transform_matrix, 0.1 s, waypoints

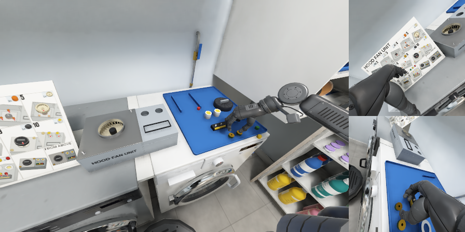R 369 -424 62, 0 1 -100, 61 80 1, 31, tips 15 23 125, 24 70 125, 6 70 125, -10 40 67, -21 39 59. L 330 420 205, 0 0 -100, -100 9 0, 96, tips 15 12 123, 21 -106 124, 4 -106 125, -13 -107 122, -28 -104 102. Base. Head -20 35. Camera 141 -31 443, 69 -28 -67, -34 -94 5
right matrix: -0.795 0.606 0.003 0.369 0.606 0.795 0.009 -0.424 0.004 0.009 -1.000 0.062; gripper: 0.031; thumb: 0.015 0.023 0.125; index: 0.024 0.070 0.125; middle: 0.006 0.070 0.125; ring: -0.010 0.040 0.067; little: -0.021 0.039 0.059
left matrix: -0.091 -0.996 0.002 0.330 -0.996 0.091 0.000 0.420 0.000 -0.002 -1.000 0.205; gripper: 0.096; thumb: 0.015 0.012 0.123; index: 0.021 -0.106 0.124; middle: 0.004 -0.106 0.125; ring: -0.013 -0.107 0.122; little: -0.028 -0.104 0.102
base: 0.000 0.000 0.000
head: -0.350 0.610

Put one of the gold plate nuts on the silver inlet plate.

right matrix: -0.794 0.607 0.002 0.369 0.607 0.794 0.006 -0.425 0.003 0.006 -1.000 0.057; gripper: 0.032; thumb: 0.015 0.023 0.124; index: 0.023 0.070 0.125; ring: -0.010 0.041 0.066
left matrix: -0.084 -0.996 0.004 0.330 -0.996 0.084 -0.005 0.421 0.004 -0.004 -1.000 0.205
base: 0.000 0.000 -0.001
head: -0.341 0.611
